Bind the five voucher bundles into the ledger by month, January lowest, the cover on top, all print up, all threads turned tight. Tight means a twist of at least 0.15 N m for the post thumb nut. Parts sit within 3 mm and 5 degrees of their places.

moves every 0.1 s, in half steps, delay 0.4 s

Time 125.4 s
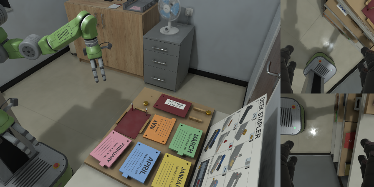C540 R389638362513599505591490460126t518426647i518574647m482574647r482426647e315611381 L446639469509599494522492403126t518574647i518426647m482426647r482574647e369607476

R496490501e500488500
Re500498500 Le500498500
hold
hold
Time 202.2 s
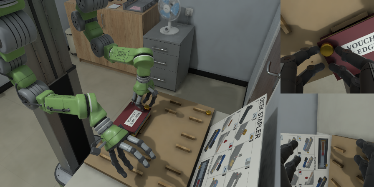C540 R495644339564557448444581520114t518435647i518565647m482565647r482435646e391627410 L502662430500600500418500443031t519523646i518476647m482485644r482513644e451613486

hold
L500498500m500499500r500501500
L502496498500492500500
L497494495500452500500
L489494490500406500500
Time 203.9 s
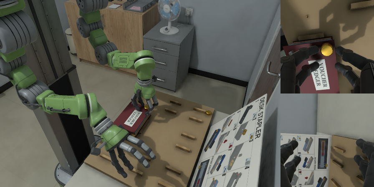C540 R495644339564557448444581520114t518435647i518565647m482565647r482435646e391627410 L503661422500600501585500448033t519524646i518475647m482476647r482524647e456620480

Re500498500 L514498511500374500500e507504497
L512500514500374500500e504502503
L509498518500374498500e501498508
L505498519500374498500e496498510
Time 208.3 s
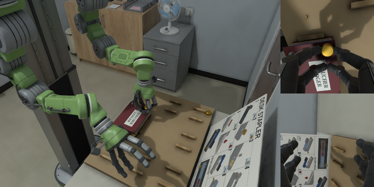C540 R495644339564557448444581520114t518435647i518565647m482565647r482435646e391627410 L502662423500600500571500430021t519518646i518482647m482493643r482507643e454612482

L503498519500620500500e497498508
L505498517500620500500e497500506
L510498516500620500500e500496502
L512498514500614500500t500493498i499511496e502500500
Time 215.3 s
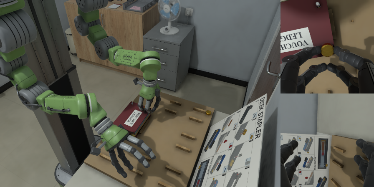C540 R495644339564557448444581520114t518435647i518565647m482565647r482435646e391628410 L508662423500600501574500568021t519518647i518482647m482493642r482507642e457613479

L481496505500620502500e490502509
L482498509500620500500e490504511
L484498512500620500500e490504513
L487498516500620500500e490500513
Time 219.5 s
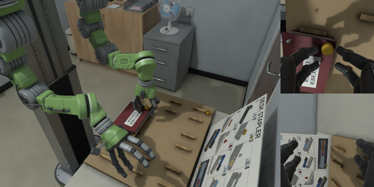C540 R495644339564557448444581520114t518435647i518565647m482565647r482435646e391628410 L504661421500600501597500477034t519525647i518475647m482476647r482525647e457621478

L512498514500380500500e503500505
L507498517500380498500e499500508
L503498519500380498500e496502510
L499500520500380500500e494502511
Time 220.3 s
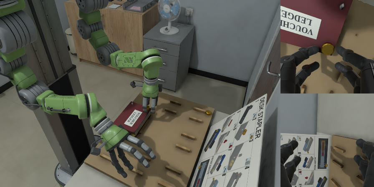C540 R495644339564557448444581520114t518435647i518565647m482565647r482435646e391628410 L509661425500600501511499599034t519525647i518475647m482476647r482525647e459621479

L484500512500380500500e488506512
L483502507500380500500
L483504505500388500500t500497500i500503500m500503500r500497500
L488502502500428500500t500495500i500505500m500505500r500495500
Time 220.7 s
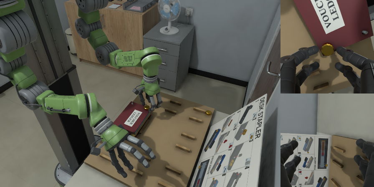C540 R495644339564557448444581520114t518435647i518565647m482565647r482435646e391627410 L508662429500600501433500575034t519525647i518475647m482476647r482525647e457621481

L494502501500470500500t500495500m500505500
Lt500495500i500505500m500505500r500495500
Lt500499500i500505500m500504500r500495500
Lt500497499i500504499m500504499r500496499
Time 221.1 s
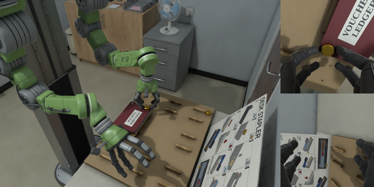C540 R495644339564557448444581520114t518435647i518565647m482565647r482435646e391628410 L505662430500600500400500502033t519524647i518476647m482476647r482524646e455624483

Lt500494498i500508497m500508497r500493497
Lt500490496i500512495m500511495r500490495
L500498502500508500500
L506498501500548500500t500489497i500513496m500507498r500493498
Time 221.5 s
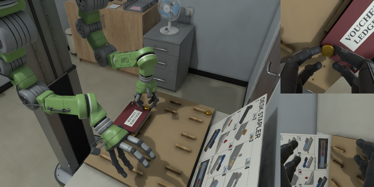C540 R495644339564557448444581520114t518435647i518565647m482565647r482435646e391628410 L504662430500600500401500488024t519520647i518480647m482482647r482518647e455625483

L512498500500590500500t500490497
L515498496500614500500r500498500
L515498494498620500500i500513495
L514498490498622500500
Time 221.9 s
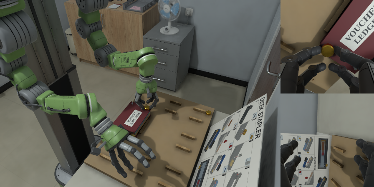C540 R495644339564557448444581520114t518435647i518565647m482565647r482435646e391628410 L505662430499600501400500490021t519519646i518482646m482492643r482509642e455625483

Re500502500 L510498487500620500500e507474493
Re500504500 L507498485500620500500e506470491
L505498485500620500500
L501498484498620500500
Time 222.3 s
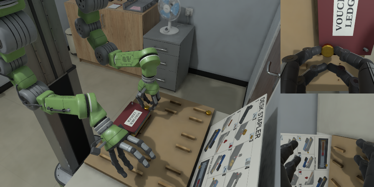C540 R495643339564557448444581520114t518435647i518565647m482565647r482435646e391628410 L507662429500600501419499558021t519519647i518482646m482494643r482507643e456622482

L497496483498620500500
L492496485500620500500
L488498486500620500500
L486498488500620502500
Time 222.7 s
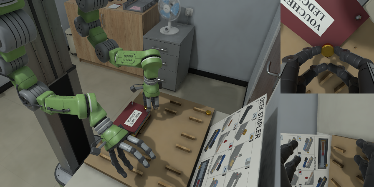C540 R495644339564557448444581520114t518435647i518565647m482565647r482435646e391628410 L509663426500600501490499599021t519519647i518482646m482494643r482507643e457616480

L483496491500620502500
L483496495500620500500e493496503
L480498499500620500500e491504505
L481498503500620500500e491504507
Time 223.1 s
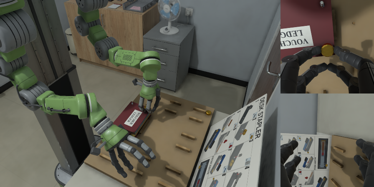C540 R495643339564557448444581520114t518435647i518565647m482565647r482435646e391628410 L508663423500600501568499574021t519518647i518482646m482494643r482507643e457613479

L481496505500620502500e490504509
L482498509500622502500e490504511
L484498513500620500500e490502513
L487496516500620500500e489502514
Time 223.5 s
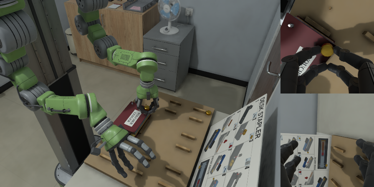C540 R495644339564557448444581520114t518435647i518565647m482565647r482435646e391629410 L505663422500600501600500498021t519518646i518481646m482494643r482507643e456612480

L491498517500620500500e490504513
L495498519500622500500e492500511
L499496520500622500500e492500511
L503496519500622500500e497502508
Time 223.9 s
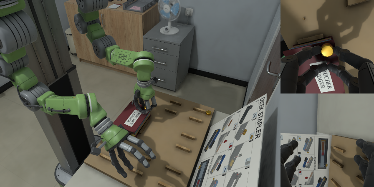C540 R495643339564557448444581520114t518435647i518565647m482565647r482435646e391629410 L502663423500600500565500424021t519518646i518481646m482494643r482507643e454612482

L505498517500620500500e497500506
L510498516500620500500e499498504
L512498514500614500500t500493497i501511496e500492502
L507498509500574500500t500498499i500504499m500501500r500499500
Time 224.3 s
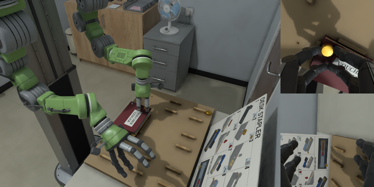C540 R495643339564557448444581520114t518435647i518565647m482565647r482435646e391629410 L501662427500600500486500401021t519518647i518481646m482494643r482507643e452613485

L501496504500530500500t500501500i500499500m500499500r500501500
Li500498500m500498500r500502500
Lt500501500i500498500m500498500r500502500
L498500502t500502500i500498500m500497500r500503500
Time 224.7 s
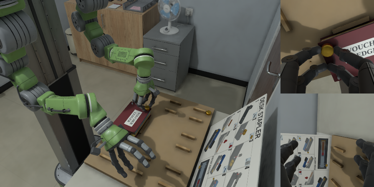C540 R495644339564557448444581520114t518435647i518565647m482565647r482435646e391629410 L502663430500600500417500444021t519518647i518482646m482494643r482507643e452613486

Lt500505500i500495500m500492501r500508501
Li500496500m500487502r500511502
Lt500502500i500498500m500488503r500511503
Lm500491502r500508503
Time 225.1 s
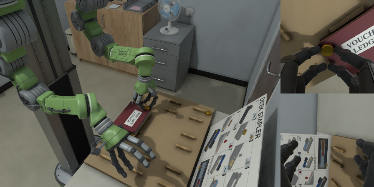C540 R495644339564557448444581520114t518435647i518565647m482565647r482435646e391629410 L503662430500600500410500456026t519520647i518479647m482492643r482509643e452612486

Lm500495502r500505502
Lm500497501r500503501
hold
hold
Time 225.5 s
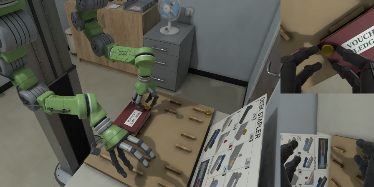C540 R495644339564557448444581520114t518435647i518565647m482565647r482435646e391629410 L503662430500600500411500455033t519525647i518475647m482480645r482520645e452612486

L492496497500454498500m500499500
L487494492500406498500
L488494488500380498500
L490496484500380500500
L493498483500380500500
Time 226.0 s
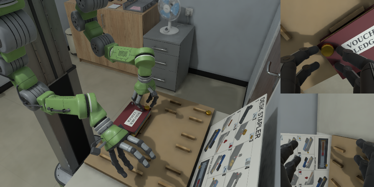C540 R495644339564557448444581520114t518435647i518565647m482565647r482435646e391629410 L503662430500600500411500454033t519524647i518476647m482476647r482524647e452612486

L497498483500380500500
L501498484500380500500
L505498485500380498500
L509498485500380498500
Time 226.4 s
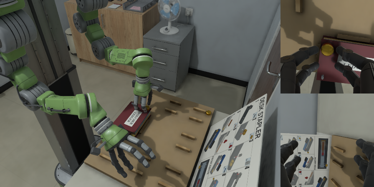C540 R495643339564557448444581520114t518435647i518565647m482565647r482435646e391629410 L501662427500600501474501404033t519524647i518476647m482476647r482524647e452616485

L510500487500380500500e512508486
L513500492498380500500e510500487
L515500496500380498500e510496491
L516498499500380498500e510500491
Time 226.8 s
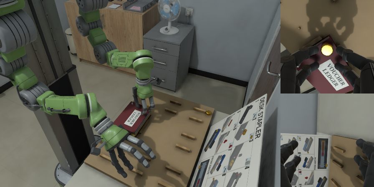C540 R495644339564557448444581520114t518435647i518565647m482565647r482435646e391629410 L501661423500600501555501417033t519524647i518476647m482476647r482524647e455620481

L516496501500378498500e510502491
Re498488502 L515500507500378500500e509502495
L515498509498380500500e507502497
L514498512498380500500
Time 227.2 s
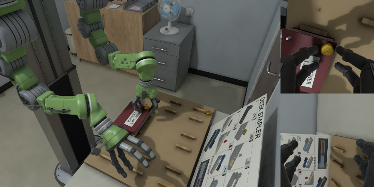C540 R495644339564557448444581520114t518435647i518565647m482565647r482435646e391628410 L504662422500600501599500486033t519524647i518476647m482476647r482524647e457621478

L510500516500380500500
L507498517500380498500
L505500519500380498500
L501500520500380500500
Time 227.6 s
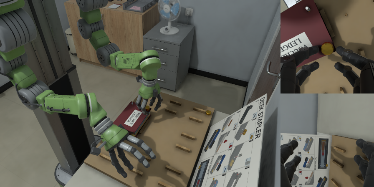C540 R495644339564557448444581520114t518435647i518565647m482565647r482435646e391627410 L508661423500600500576500565033t519524647i518476647m482476647r482524647e459621477

L495498519500380500500
L491500519500380500500
L489502516500380500500
L486504514500380500500
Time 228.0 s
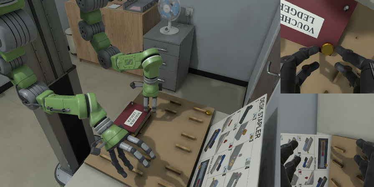C540 R495644339564557448444581520114t518435647i518565647m482565647r482435646e391627410 L510661426500600500501500600033t519524647i518476647m482476647r482524647e459625478

L486504512500388500500t500496500i500503500m500503500r500497500
L489502506500426500500t500494500i500505500m500505500r500495500
Li500505500m500505500
Lt500495500i500505500m500505500r500495500
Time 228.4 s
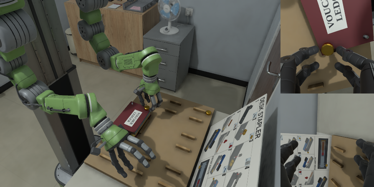C540 R495643339564557448444581520114t518435647i518565647m482565647r482435646e391627410 L508662429500600500426500567033t519524647i518476647m482476647r482524647e458627480

Lt500497499i500502499m500502499r500498499
L500500502500500500500t500494498i500507498m500506498r500494498
Lt500491496i500512496m500510496r500490496
L500498502t500490496i500513495m500511496r500489496
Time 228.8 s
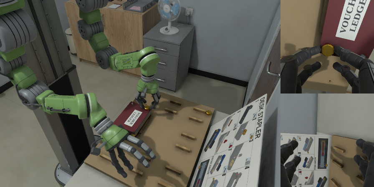C540 R495643339564557448444581520114t518435647i518565647m482565647r482435646e391627410 L506662430500600500404500529024t519520647i518480647m482480647r482520647e456628481

L500498500500508500500t500489496i500513495m500509497r500491497
L507498497500546500500
L511498494500586500500r500498500
L512498492500610500500
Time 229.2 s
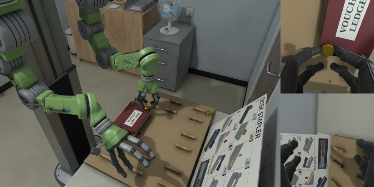C540 R495644339564557448444581520114t518435647i518565647m482565647r482435646e391627410 L506662430500600500404500529021t519519647i518482646m482488644r482512644e456628481

L510498487500614500500
L509498485498616500500
L505498485498616500500
L501498484500616500500
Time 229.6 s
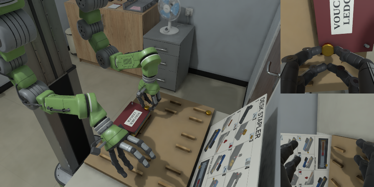C540 R495643339564557448444581520114t518435647i518565647m482565647r482435646e391627410 L508662429500600501423499564021t519519647i518482646m482493643r482507643e457626481

L497498483500614500500
L495498483500614500500
L490498484500616500500
L486498488500616500500
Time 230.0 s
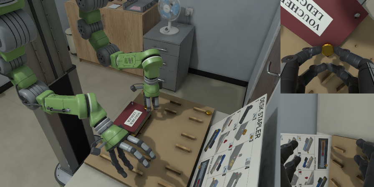C540 R495644339564557448444581520114t518435647i518565647m482565647r482435646e391627410 L510662426500600500494500600021t519519647i518482646m482493643r482507643e458623479

L486498489500614502500
L485498493500604502500
L486498498498592500500
L486498500498586500500
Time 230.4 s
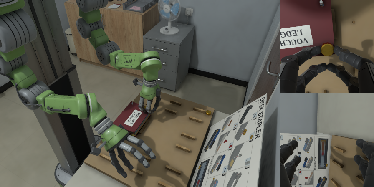C540 R495644339564557448444581520114t518435647i518565647m482565647r482435646e391627410 L508662423500600501569499573021t519518647i518481646m482493643r482507643e459619478

L486498502500578500500
L490498500500550500500
L496498501500520500500
hold
